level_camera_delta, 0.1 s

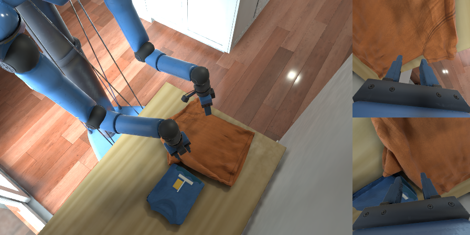R -22 1043 370, 20 98 -5, 84 -15 52, 45. L 94 1043 587, 17 98 -14, -20 17 97, 43. Base. Camera 1135, -4 89 46, 100 5 0

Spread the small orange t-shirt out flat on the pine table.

R469501521503508507500 L462502515503486508504 B500500500
